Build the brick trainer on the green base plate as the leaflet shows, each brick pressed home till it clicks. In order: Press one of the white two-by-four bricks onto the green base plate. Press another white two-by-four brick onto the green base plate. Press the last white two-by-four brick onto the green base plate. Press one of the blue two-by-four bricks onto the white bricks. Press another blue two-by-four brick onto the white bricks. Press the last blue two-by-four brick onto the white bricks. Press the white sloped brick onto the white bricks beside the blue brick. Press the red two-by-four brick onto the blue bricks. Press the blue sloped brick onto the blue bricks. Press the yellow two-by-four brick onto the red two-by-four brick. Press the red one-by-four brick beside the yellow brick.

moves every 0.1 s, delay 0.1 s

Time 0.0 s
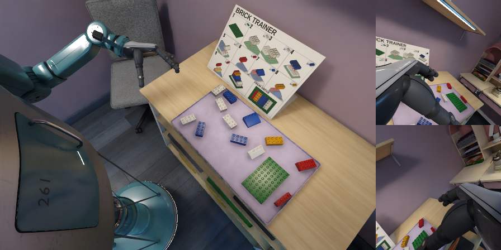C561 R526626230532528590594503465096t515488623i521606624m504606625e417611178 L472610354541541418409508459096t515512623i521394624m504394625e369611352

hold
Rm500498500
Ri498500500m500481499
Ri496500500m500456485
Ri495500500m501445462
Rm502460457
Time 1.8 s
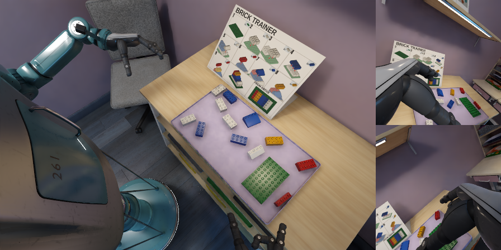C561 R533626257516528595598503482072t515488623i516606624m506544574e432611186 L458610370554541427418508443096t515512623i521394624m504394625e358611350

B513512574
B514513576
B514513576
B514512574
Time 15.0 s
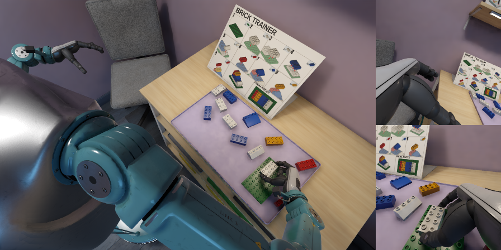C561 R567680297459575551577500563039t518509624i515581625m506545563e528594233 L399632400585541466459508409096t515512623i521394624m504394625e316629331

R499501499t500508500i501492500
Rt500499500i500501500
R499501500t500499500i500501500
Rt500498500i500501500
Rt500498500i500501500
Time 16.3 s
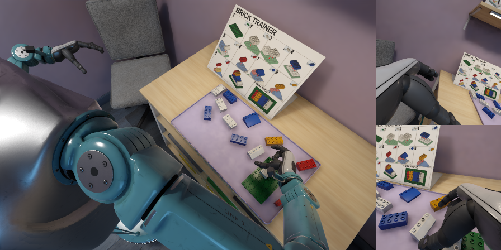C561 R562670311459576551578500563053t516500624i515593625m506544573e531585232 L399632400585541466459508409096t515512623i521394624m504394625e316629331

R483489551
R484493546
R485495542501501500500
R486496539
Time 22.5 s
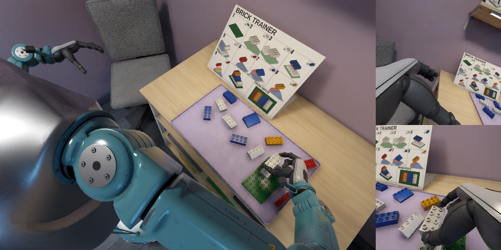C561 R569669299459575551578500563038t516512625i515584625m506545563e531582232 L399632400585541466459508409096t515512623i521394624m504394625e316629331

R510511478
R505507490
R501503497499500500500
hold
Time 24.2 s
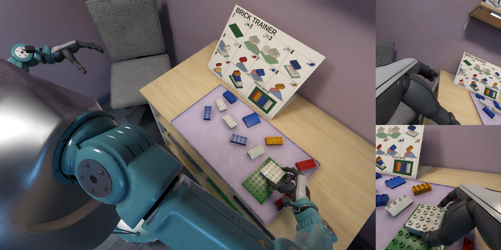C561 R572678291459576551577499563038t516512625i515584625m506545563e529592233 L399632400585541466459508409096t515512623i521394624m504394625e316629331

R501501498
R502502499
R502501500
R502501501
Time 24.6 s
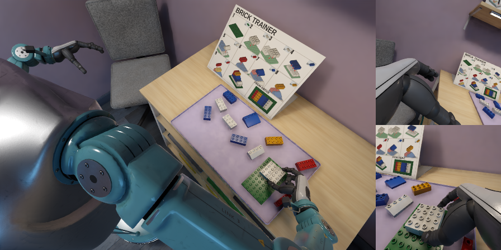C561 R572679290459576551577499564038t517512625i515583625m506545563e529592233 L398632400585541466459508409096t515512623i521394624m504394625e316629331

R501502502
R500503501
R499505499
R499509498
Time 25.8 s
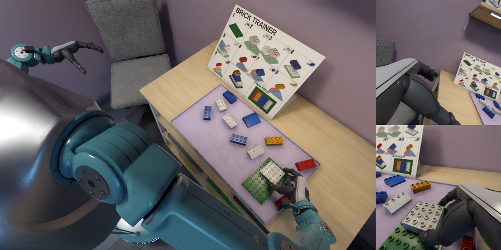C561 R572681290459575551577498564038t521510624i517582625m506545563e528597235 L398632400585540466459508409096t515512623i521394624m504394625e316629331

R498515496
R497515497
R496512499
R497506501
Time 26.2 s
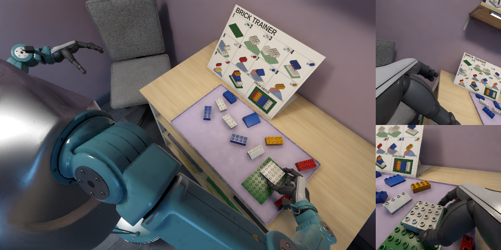C561 R572681290459575551576498564038t522510624i518582625m506545563e528597236 L398632400585540466459508409096t515512623i521394624m504394625e316629331

R498500502t496532494i500470494
R498499501
Rt499530494i502471494
Rt500530495
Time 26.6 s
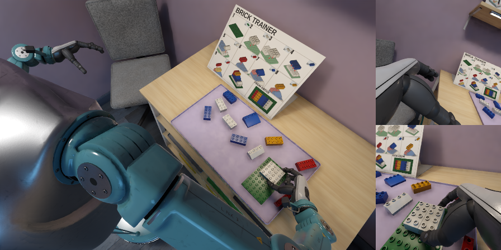C561 R572681291459576550577499564038t518511624i515583625m506545563e529594234 L399632400585541466459508409096t515512623i521394624m504394625e316629331

Ri503471495
Rt500521497i501480497
Rt500506500i500494500
R499500500t500499500i500501500
Rt500499500i500501500
Rt500498500i500501500
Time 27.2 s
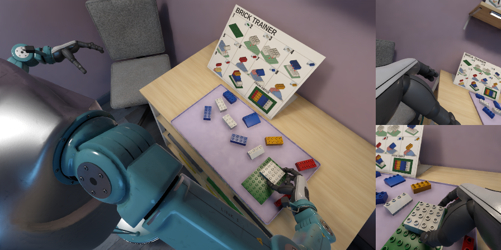C561 R572680290459576550577499564041t518509624i515585625m506545563e529594234 L399632400585541466459508409096t515512623i521394624m504394625e316629331

Rt500498500i500501500
R500499501t499493500i500505500m500499502
R499492503t498493500i500508500m500499506
R497484506500501500500t498496500i500505500
R492479516500502500500i500501500m500500506
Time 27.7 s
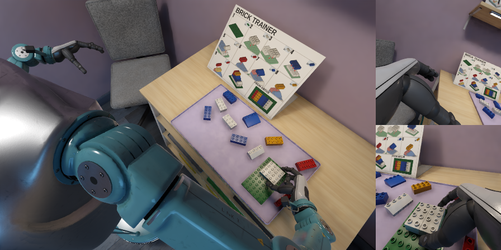C561 R572679291459576551577499564049t517503624i515591625m506544565e529592233 L399632400585541466459508409096t515512623i521394624m504394625e316629331

R485477527500504500500t499500500i500498500m500500506
R479479538500505500500
R475482544500506501500
R474486547501507501500m500500501
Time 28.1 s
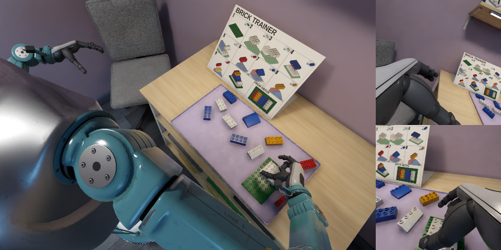C561 R566670302462576552580499559050t516502624i515591625m506544573e530583230 L399632400585541466459508409096t515512623i521394624m504394625e316629331

R474490548501507500500t500501500
R474493549500507500500
R473495548500507500500
R473497548500507500500e493538512
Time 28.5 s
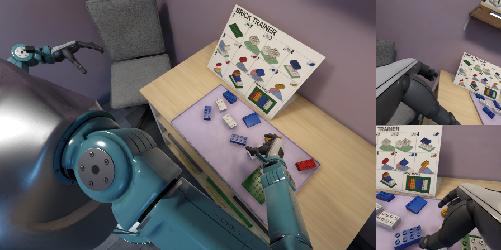C561 R553665325468576557587500550050t515503624i515591625m506544574e527592230 L399632400585541466459508409096t515512623i521394624m504394625e316629331

R473499549500507500500e493542519
R474501549500507500500e490546525
R474503549501507500500e485549531
R475505548501507500500
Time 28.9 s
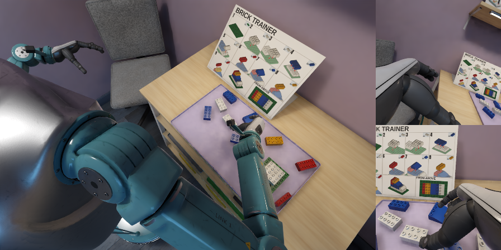C561 R543665343473576559591500541049t515503624i515591625m506544574e524606236 L399632400585541466459507409096t515512623i521394624m504394625e316629331

R476508545500507500500
R481511535500505500500
R488512523500503500500
R494508511500502500500
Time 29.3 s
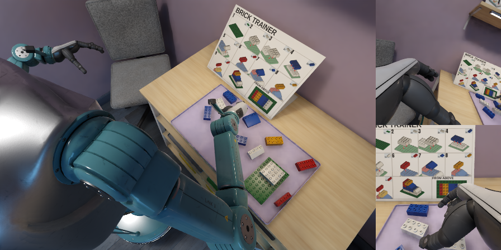C561 R534668362479576562595500533049t515503624i515591625m506544574e515625251 L399632400585541466459507409096t515512623i521394624m504394625e316629331

hold
hold
R500501502t500501500i500499500
R497508513t500507500i500493500
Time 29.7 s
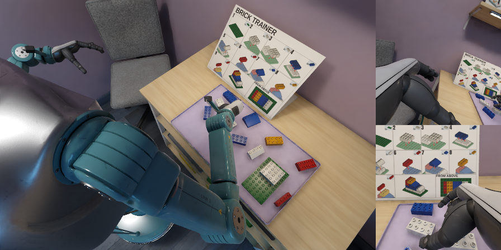C561 R532670365480576562595500531049t515503624i515591625m506544574e512628255 L399632400585541466459508409096t515512623i521394624m504394625e316629331

R493516523501499500500t500512500i500488500
R493520520t500503500i500497500
R496519511t500509500i501492500m500500499
R498514504t499500500i500498500m500500501e496504506
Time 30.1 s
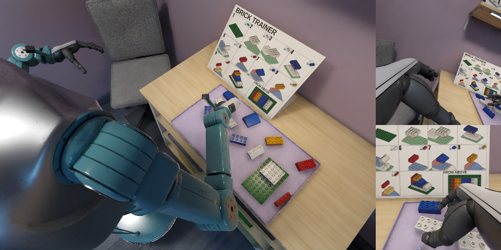C561 R530676372479575562595500532037t515511624i515582625m506544574e509632262 L399632400585541466459507409096t515512623i521394624m504394625e316629331

R499510501t500503500i500495500
Rt500502500i500497500m500500501
Rt501514498i501485498m500500497
Rt500501500i499500500m500500499
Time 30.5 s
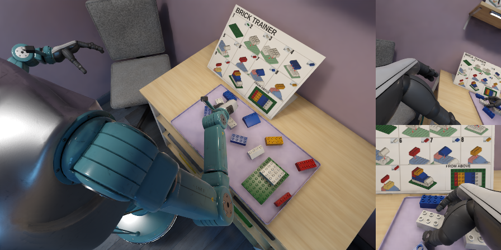C561 R529680373479575563595500532030t515515624i516576625m506544575e508633263 L399632400585541466459508409096t515512623i521394624m504394625e316629331

Rt500499500
Rt499499501i499500501
Rt500508500i500490500m500500501
Rt500512500i501487500
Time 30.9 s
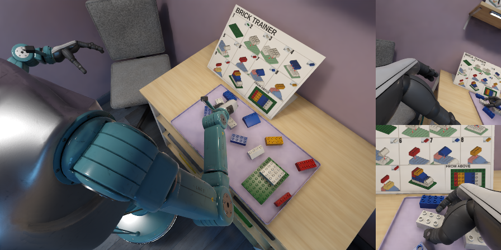C561 R529680373479575563595500532027t515518624i515575626m506544574e508633263 L399632400585541466459508409096t515512623i521394624m504394625e316629331

Rt500512500
Rt500500499i500498500
Rt501511497i502486496m500500499
Rt502523492i504475490m500500497
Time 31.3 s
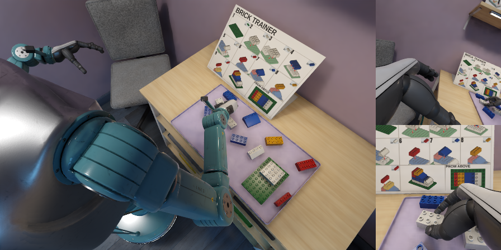C561 R529680373479575563595500532016t515525625i515568626m506544574e508633263 L399632400585541466459508409096t515512623i521394624m504394625e316629331

Rt503532488i505469486
R500498500m500500497
R500490500t504532488i505470487m500500497
R501480497500502501500m500500497
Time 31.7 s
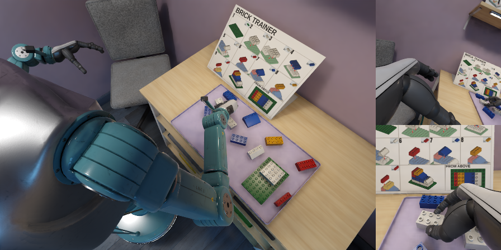C561 R529680373479575563595500532014t515525624i517565625m506544571e508633263 L399632400585541466459508409096t515512623i521394624m504394625e316629331

R503472488500507501500m500500497
R505470476500513500500
R507477463500517499500i506470487m500500497e488500473
R510486454500519500500
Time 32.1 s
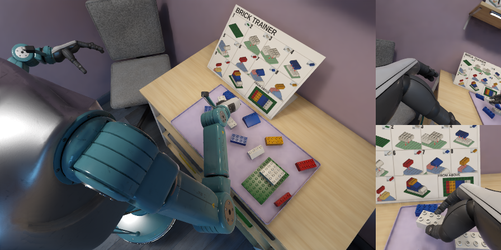C561 R531670368485575564598500522014t515525624i515565625m506544567e507632258 L399632400585541466459508409096t515512623i521394624m504394625e316629331

R512492450500520500500m500500497
R512496449500520500500
R511499448499520500500e476496470
R511500448499520500500m500501499e476495473
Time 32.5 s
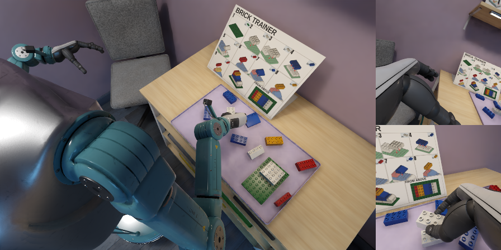C561 R536665347504575566600500494014t515525624i515565625m506544564e499632245 L399632400585541466459508409096t515512623i521394624m504394625e316629331

R512501449500520500500e475495475
R512503449500520499500e474496478
R512503449499520499500e474495481
R512504449499520500500e474495483
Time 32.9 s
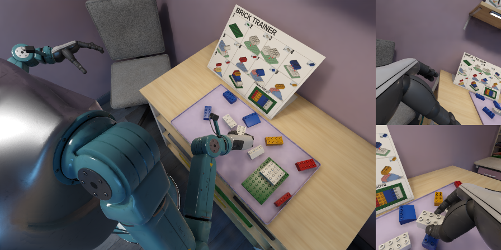C561 R543665323525575561593500462015t515525624i515565625m506545563e486629231 L399632400585541466459508409096t515512623i521394624m504394625e316629331

R512505449500520500500e475495486
R512506450500520500500e477495488
R511507451499520500500e479496492
R511510454499519500500e482498495
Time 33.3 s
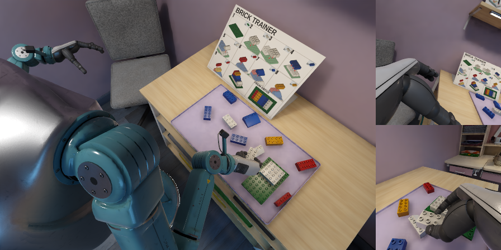C561 R548667303539575553580501440015t515525624i515565625m506545563e479627227 L399632400585541466459508409096t515512623i521394624m504394625e316629331

R508512465500515500500e486501499
R506512476500511499500e490503502
R503508488499506499500
hold
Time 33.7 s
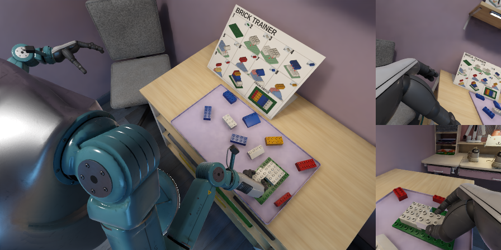C561 R552671287550575543565500424015t515525624i515565625m506545563e473626226 L399632400585541466459508409096t515512623i521394624m504394625e316629331

hold
hold
hold
R500506500
R500511499501499500500
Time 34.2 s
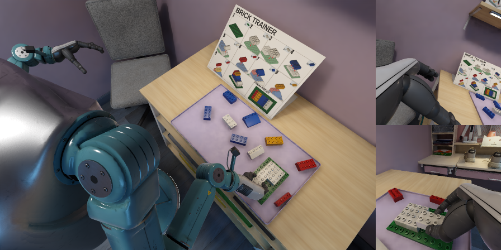C561 R552672286551575541564499423015t515525624i515565625m506545563e472627226 L399632400585541466459508409096t515512623i521394624m504394625e316629331

R501512500
R501510501
R501507501
R500505500
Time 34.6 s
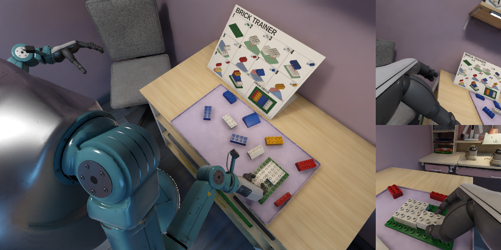C561 R553677287551575543564500423015t515525624i515565625m506545563e472628227 L399632400585541466459508409096t515512623i521394624m504394625e316629331

R501503501
hold
R500500502
R499501502
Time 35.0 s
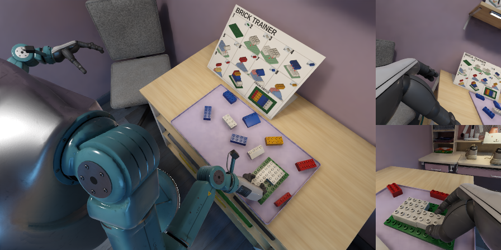C561 R553678287551575542564500423015t515525624i515565625m506545563e472628228 L399632400585541466459508409096t515512623i521394624m504394625e316629331

R498501500
R498501499
R499501498
R500501497
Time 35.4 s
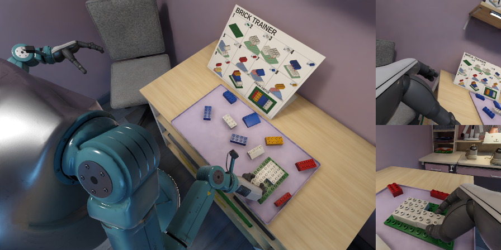C561 R553678287551575543564500423015t516525624i515565625m506545563e471628228 L399632400585541466459508409096t515512623i521394624m504394625e316629331

R501501498t502532488
R502501499
R501502499
R500504499e502499500
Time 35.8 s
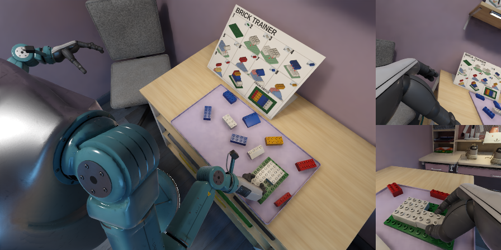C561 R553678287550575543564500424015t516525624i515565625m506545563e471628228 L398632400585541466459508409096t515512623i521394624m504394625e316629331

R499508499e501500501
R498512499e500502502
R497515498
R498515498
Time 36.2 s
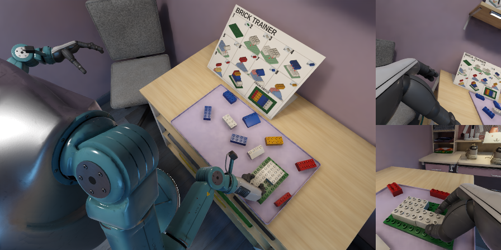C561 R552680287551574543565500424014t518525624i515565625m506545563e471628228 L398632400585540466459508409096t515512623i521394624m504394625e316629331

R496514499
R496515499
R498514498
R500514497
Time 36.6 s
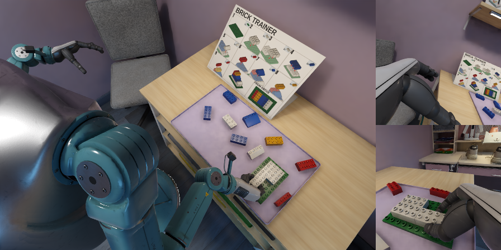C561 R552681287552574543565499424014t520526624i515565625m506545563e471628228 L398632400585541466459508409096t515512623i521394624m504394625e316629331

R498515498
R495515499
R496515499
R499514498
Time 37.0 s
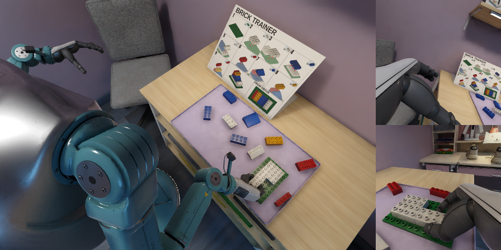C561 R552681287553573543565498424014t520526624i515565625m506545563e470628228 L398632400585541466459508409096t515512623i521394624m504394625e316629331

R501507499
R503500500
R503500501
hold
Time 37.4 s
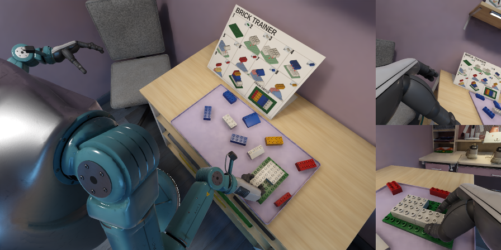C561 R552680287551575543565500424014t518526624i515565625m506545563e471628228 L399632400585541466459508409096t515512623i521394624m504394625e316629331

R502501500
Rt501531489i506469487
Rt501524492i504476491
R502501500t500508498i501492498
R502500500t500499500i500501500
Ri500501500
Rt500499500i500502500
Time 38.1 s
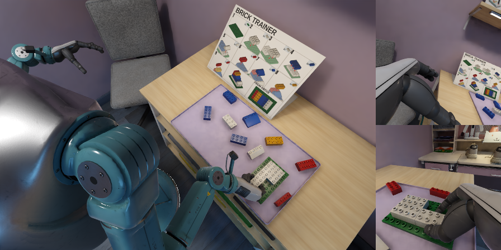C561 R553680287551575543564500423018t518523624i515567625m506545563e471628228 L399632400585541466459508409096t515512623i521394624m504394625e316629331

Rt500499500i500502500
R500499501t499496500i500506500m500500502
R500493502t498490500i500511500m500499506e504498498
R498486505t498486500i500515500m500500506
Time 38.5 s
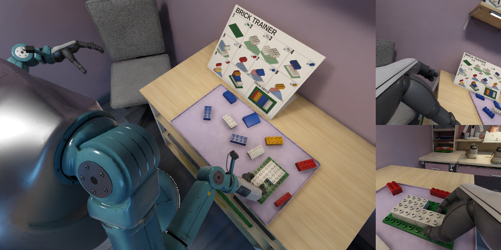C561 R553680287551575542564500423023t518520624i515571625m506545564e471628228 L399632400585541466459508409096t515512623i521394624m504394625e316629331

R494480513500501500500t498487500i500514500m500500506
R489477522500502499500m500500505
R484478533501503498500t499497500m500499504e497516523
R480482541501504498500e504518529
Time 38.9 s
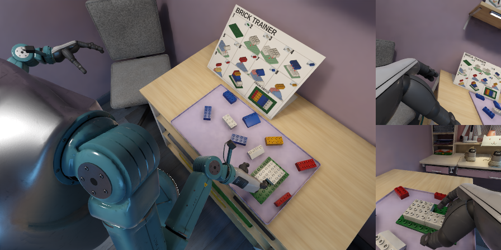C561 R549671294552575542563500422044t515506624i515587625m506544572e471630230 L399632400585541466459508409096t515512623i521394624m504394625e316629331

R479486545501504498500e509518534
R479490547502504499500m500500501e512517537
R478494547502504499500e511516541
R478496547501504498500e503515545
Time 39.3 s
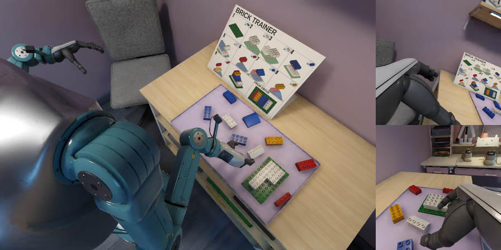C561 R540665313556572540558500418044t515506624i515587625m506543574e474638245 L399632400585541466459507409096t515512623i521394624m504394625e316629331

R478499547501504498500e495514548
R479501547502504498500
R480504547502503498500
R482507544501503499500
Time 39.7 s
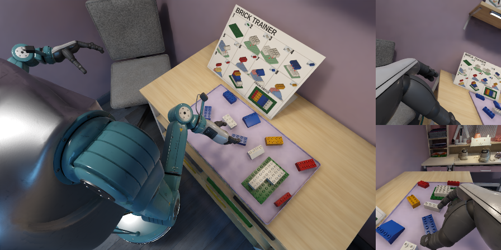C561 R531665333561570538552500415044t515506624i515587625m506543574e473643265 L399632400585541466459508409096t515512623i521394624m504394625e316629331

R487510535501502499500
R493511524501502499500
R497508512
hold
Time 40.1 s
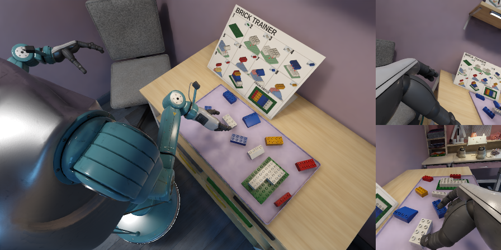C561 R527669346564568536549500413044t515506624i515587625m506543574e469644282 L399632400585541466459507409096t515512623i521394624m504394625e316629331

hold
hold
R515507506500499501500
R527514511500498501500
R523518510500498500500e517498507
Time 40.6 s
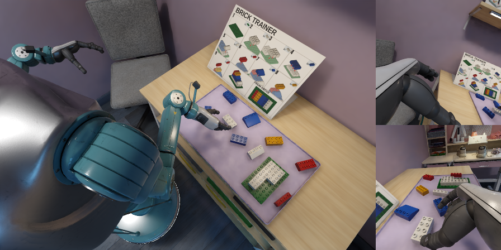C561 R530671348563568537550500413044t515506624i515587625m506543574e472643284 L398632400585541466459508409096t515512623i521394624m504394625e316629331

R511519505
R504514502
R502509501
hold
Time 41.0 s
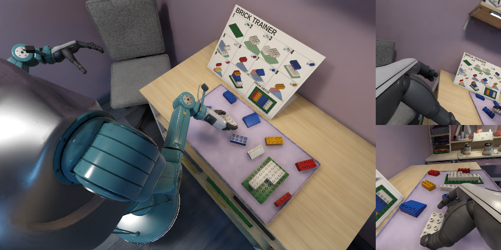C561 R535677351563568538551500414044t515506624i515587625m506543574e475643285 L399632400585541466459508409096t515512623i521394624m504394625e316629331

hold
hold
hold
Rt500505500i500494500
Rt500511500i500489500
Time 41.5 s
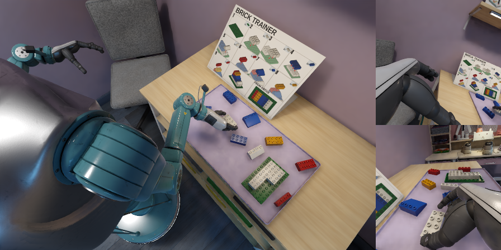C561 R535678351563568538551500414044t515506624i515587625m506543574e475643285 L399632400585541466459508409096t515512623i521394624m504394625e316629331

Rt500511500i500488500
Rt500510500i500493500
Rt500497500i501495500
Rt500503499i501494499
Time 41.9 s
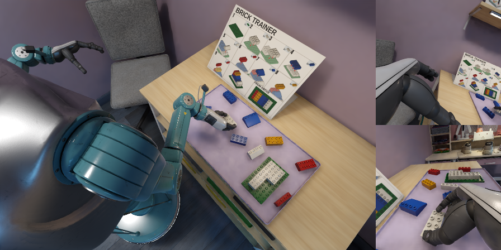C561 R535678351563568538551500414030t515515625i515576625m506543574e475643285 L399632400585541466459508409096t515512623i521394624m504394625e316629331

R500496499t500504499i501494499m500500498
R500486500500499500500t499508499i500493499
R502478497500496500500t500508499i501492499m500500497
R504475491500490500500t500509499i501491498
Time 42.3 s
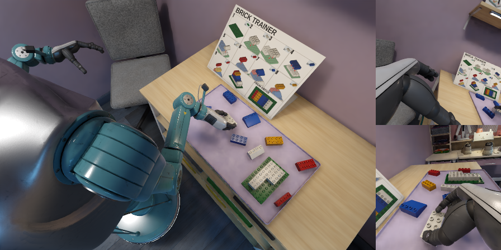C561 R535676351562568538552500415030t515514624i515574625m506543573e475643284 L399632400585541466459507409096t515512623i521394624m504394625e316629331

R506478484500485500500t500510499i501489498m500500498e516501461
R508483477500483500500t501511499i501488498m500500498e523497450
R510488473500482500500t501513499i501487498
R510492472500481500500
